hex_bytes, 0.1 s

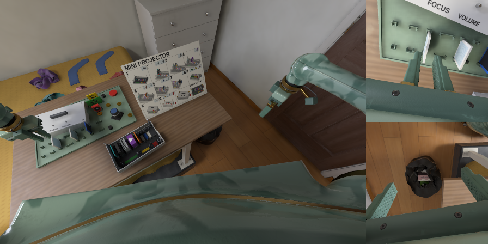R 389 485 354, 0 100 0, -75 0 -66, 110. L -630 561 240, 1 100 1, 85 -1 52, 20. Base. Head -8 60. Camera 1465, 0 87 50, 100 0 0

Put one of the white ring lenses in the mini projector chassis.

800800800800800800000800800800800800800D09800800800800800
